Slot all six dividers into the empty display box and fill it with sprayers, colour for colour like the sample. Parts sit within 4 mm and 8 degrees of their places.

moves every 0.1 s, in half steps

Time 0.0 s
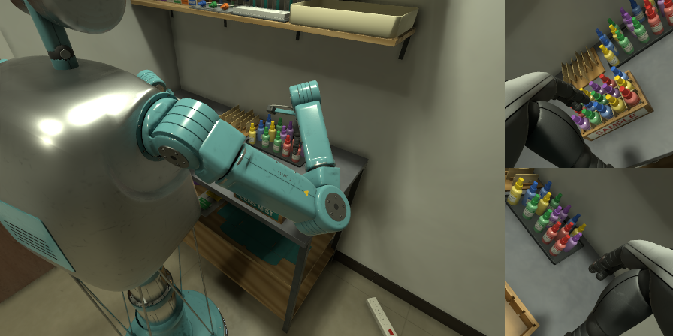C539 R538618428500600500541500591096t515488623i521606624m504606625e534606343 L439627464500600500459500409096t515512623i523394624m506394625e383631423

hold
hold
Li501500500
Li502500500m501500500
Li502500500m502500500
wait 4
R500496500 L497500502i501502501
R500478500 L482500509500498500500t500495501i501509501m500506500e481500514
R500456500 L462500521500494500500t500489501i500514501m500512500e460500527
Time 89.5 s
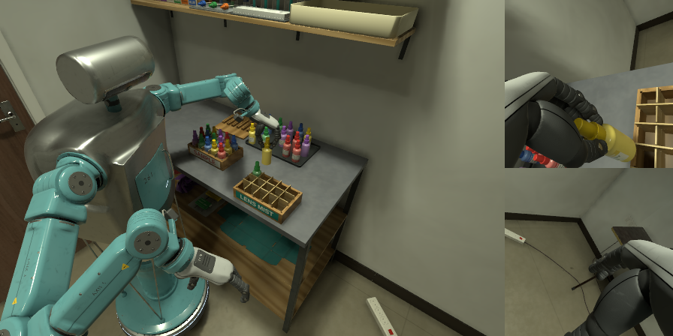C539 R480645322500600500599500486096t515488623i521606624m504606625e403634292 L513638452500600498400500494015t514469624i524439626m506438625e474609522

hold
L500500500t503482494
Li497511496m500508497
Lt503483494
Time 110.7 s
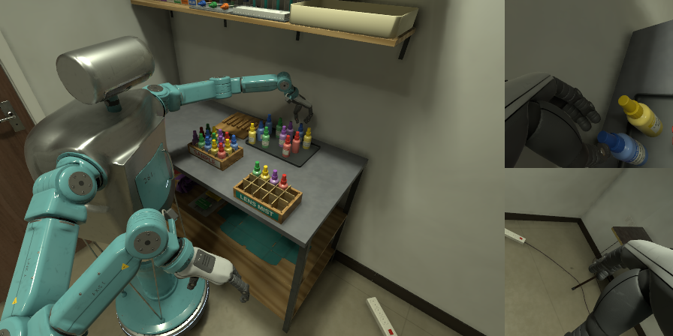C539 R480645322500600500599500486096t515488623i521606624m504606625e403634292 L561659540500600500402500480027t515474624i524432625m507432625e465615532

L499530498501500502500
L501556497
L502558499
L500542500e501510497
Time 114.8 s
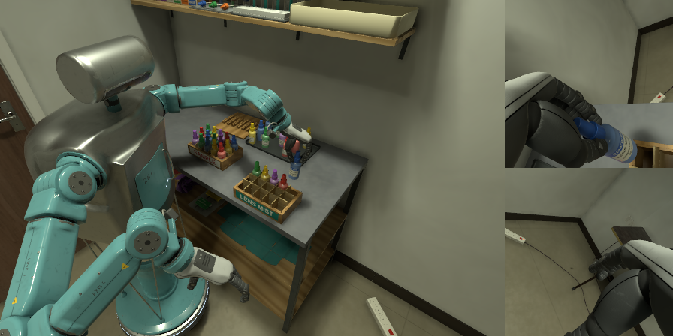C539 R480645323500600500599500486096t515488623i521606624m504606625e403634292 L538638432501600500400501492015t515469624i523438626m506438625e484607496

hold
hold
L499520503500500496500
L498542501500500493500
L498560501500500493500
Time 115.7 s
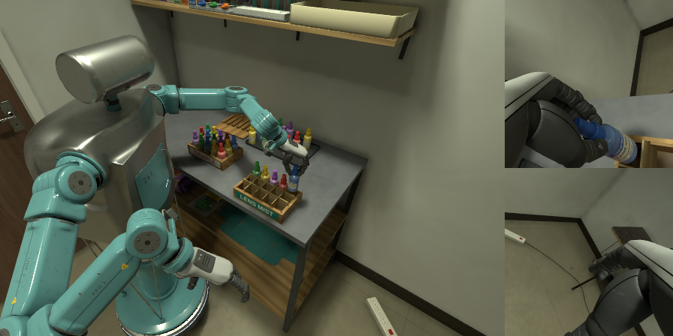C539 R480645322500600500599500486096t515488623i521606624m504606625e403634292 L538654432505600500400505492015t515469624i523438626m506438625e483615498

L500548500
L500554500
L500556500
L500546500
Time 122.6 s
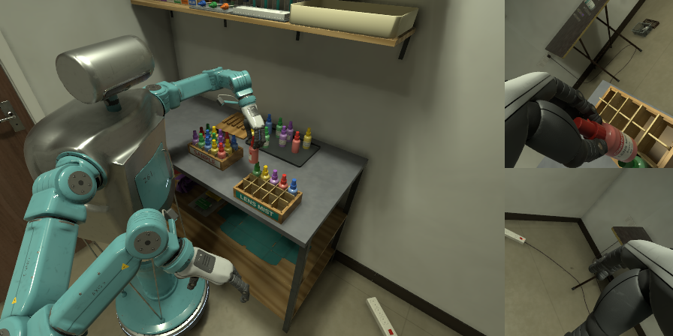C539 R480645322500600500599500486096t515488623i521606624m504606625e403634292 L500637453502600498443503582016t514468624i524438625m506438625e458608539

L477504470498510501500
L490502487
hold
L500500500
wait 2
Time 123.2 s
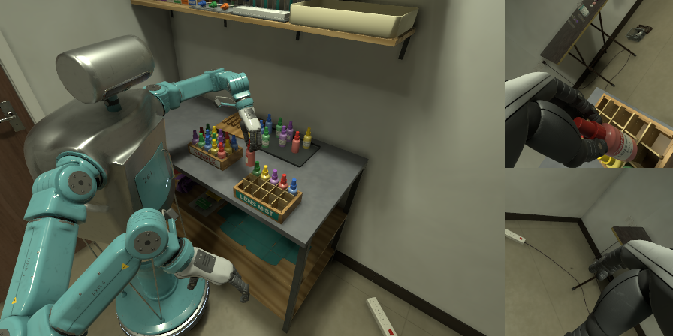C539 R480645322500600500599500486096t515488623i521606624m504606625e403634292 L498638451501600497445503584015t514468624i524438625m506438625e460609538

L502520499
L502542499501500497500
L500562500
L500568500
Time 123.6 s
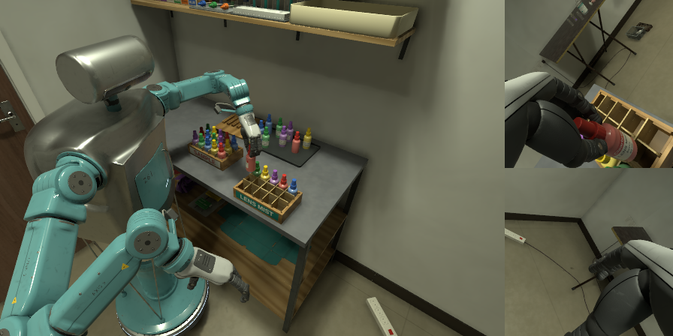C539 R480645322500600500599500486096t515488623i521606624m504606625e403634292 L499645450502600497445503584015t514468624i524438625m506438625e459612539

L500562500499500498500
L499548498
L499544498
L500546500
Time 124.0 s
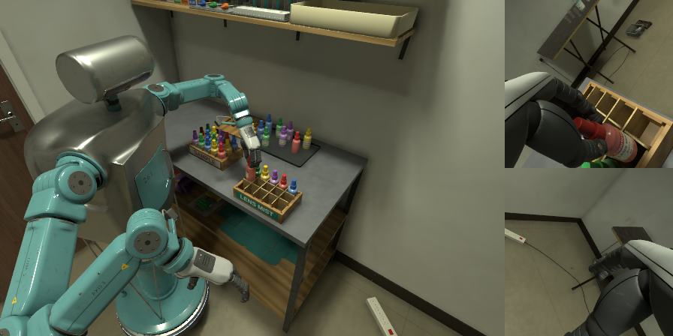C539 R480645323500600500599500486096t515488623i521606624m504606625e403634292 L498657450503600497446504584015t514468624i524438625m506438625e458617539

L500552500
L500554500
L500544500e499510498
L500528500
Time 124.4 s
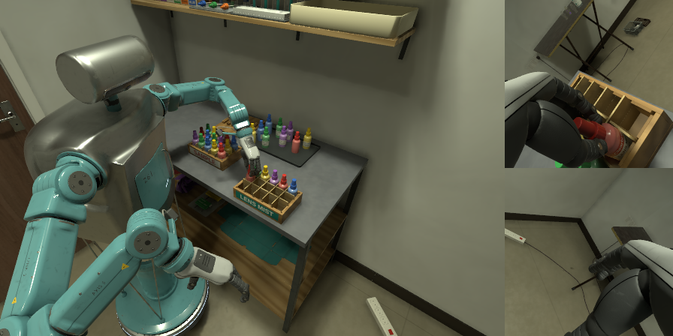C539 R480645323500600500599500486096t515488623i521606624m504606625e403634292 L498668450503600497446504584015t514468624i524438625m506438625e457620539

L500512500
hold
hold
Lt501491497i499505498m500504498
L500498500t500499500i500501500m500501500
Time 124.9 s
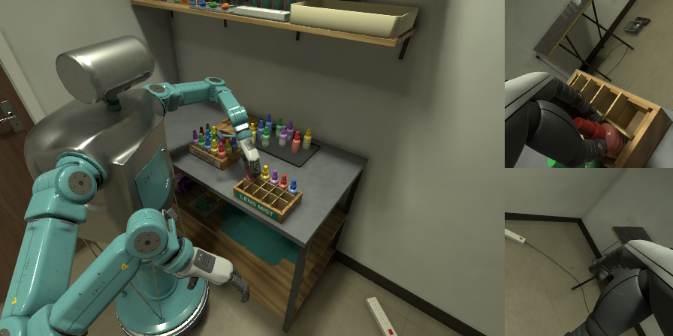C539 R480645322500600500599500486096t515488623i521606624m504606625e403634292 L499669450503600497445504584016t514469624i524438625m506438625e457620539

Lt500501500i500499500m500499500
L500492500t500501500i500498500m500498500
L500472500t500502500i500498500m500498500
L501450502t500502500i500497500m500497500
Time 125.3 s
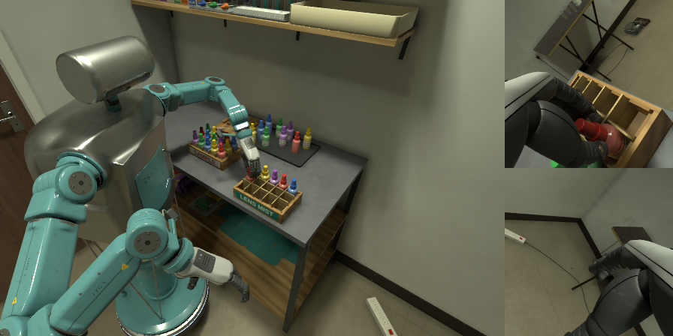C539 R480645323500600500599500486096t515488623i521606624m504606625e403634292 L498667450503600497445504584020t514471624i524435625m506436625e457620539

L502436511500498500500t500503500i500497500m500497500
L502432527500496500500m500497500
L508446563501488502500t501502500
L514464599501478502500
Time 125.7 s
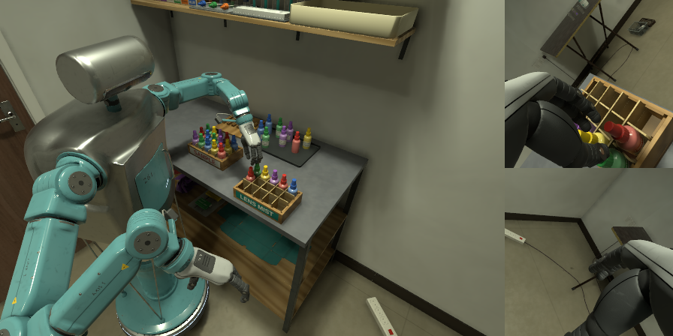C539 R480645322500600500599500486096t515488623i521606624m504606625e403634292 L499654457503600497442504581026t514474624i524432625m506433625e453614543

L519482625501468502500
L520494631501460502500i499500500
L521500633501456502500
L520500631501454502500
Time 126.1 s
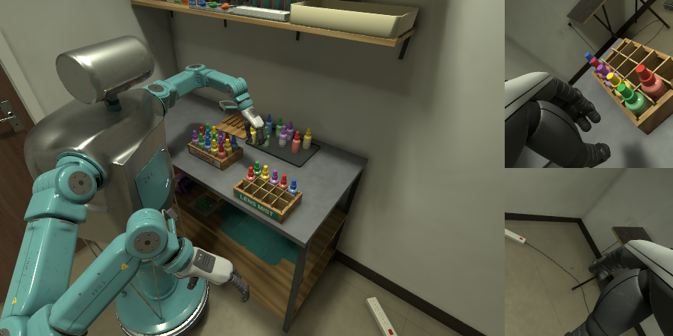C539 R480645323500600500599500486096t515488623i521606624m504606625e403634292 L503651484502600498422503563027t515474624i524432625m506432625e435609553

L519500634501452502500
L519500634501450502500
L519500634502452503500
L520502631502454503500e462492507
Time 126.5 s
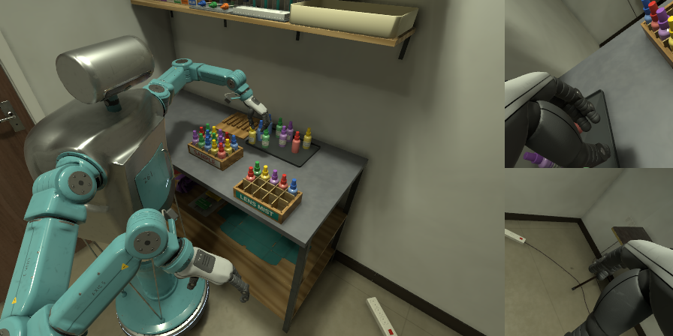C539 R480645323500600500599500486096t515488623i521606624m504606625e403634292 L507651512501600499405501532027t515474624i523432625m506432625e421605556

L520504631501456502500e470498505
L519506629503462501500
L516518617503470501500
L515530597501478502500
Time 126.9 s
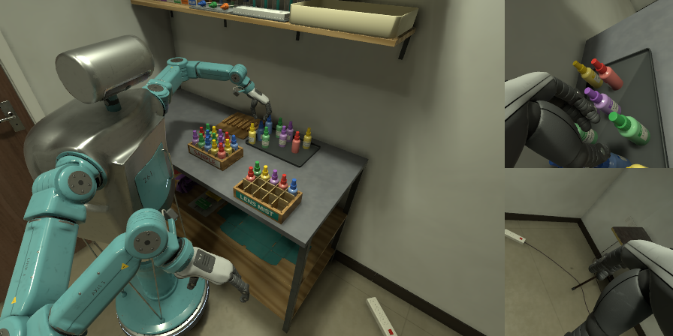C539 R480645323500600500599500486096t515488623i521606624m504606625e403634292 L510653539500600500400500505027t515474624i523432625m506432626e416605557

L509534560500488500500
L504528526
L500516507502498499500
hold
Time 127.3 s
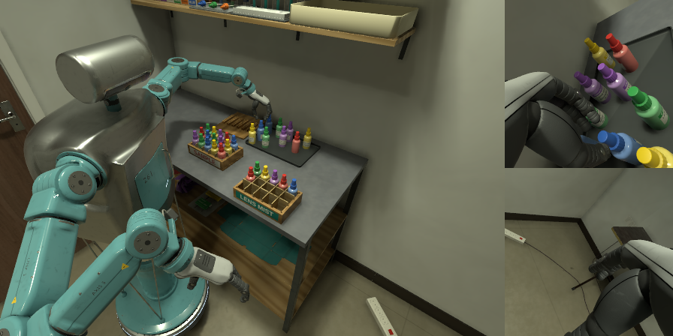C539 R480645323500600500599500486096t515488623i521606624m504606625e403634292 L512659547500600500400500499027t515474624i523432625m506432626e416605557

hold
L502500499
hold
L502516499
L500544500
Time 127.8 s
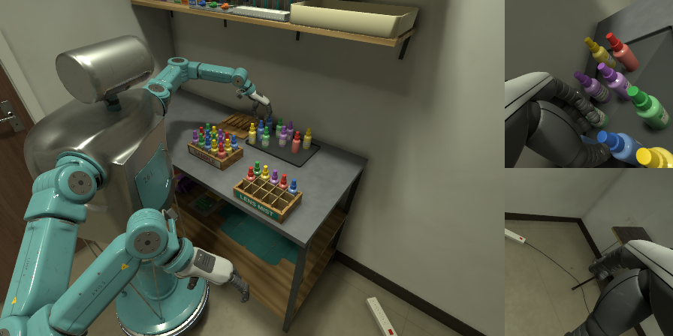C539 R480645322500600500599500486096t515488623i521606624m504606625e403634292 L512660547500600500400500499027t515474624i523432625m506432626e416605557

L500558500
L500550500
L499532498
hold
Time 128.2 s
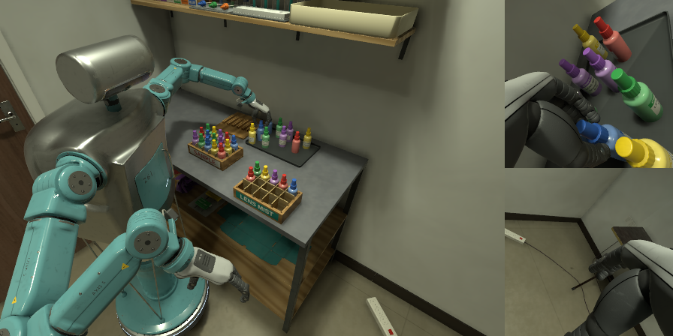C539 R480645323500600500599500486096t515488623i521606624m504606625e403634292 L512670547500600500400500499027t515474624i523432625m506432626e418605557

L500502500
hold
hold
L500502500t500497500i500503500m500503500
Lt500495500i500505500m500505500
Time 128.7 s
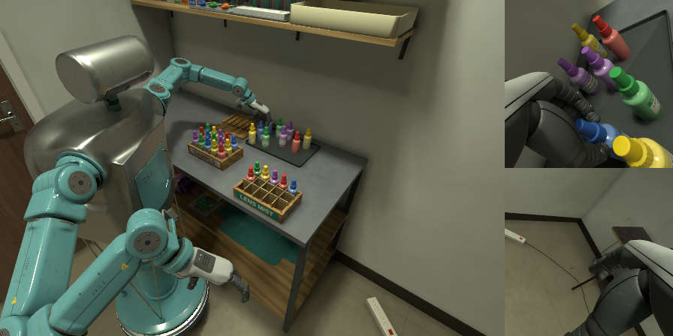C539 R480645322500600500599500486096t515488623i521606624m504606625e403634292 L512670547500600500400500499024t515473624i523434625m506434626e418606557

L500502500i500505500m500505500
Lt500496500i500505500m500506500
Lt500497499i500502499m500502499
Lt501489497i499505498m500505498
Lt502480494i499508497m500507496
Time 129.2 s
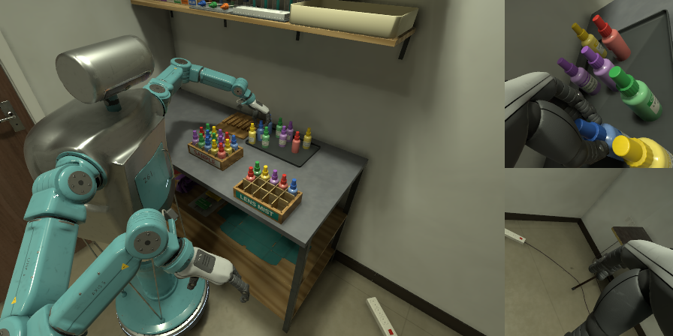C539 R480645322500600500599500486096t515488623i521606624m504606625e403634292 L512671547500600500400500499018t515470624i524437625m506438625e418606557

L500496500t502479493i499510497m500509496
L500476500t502479493i498511497m499510496
L500450500m499511496
L501418497
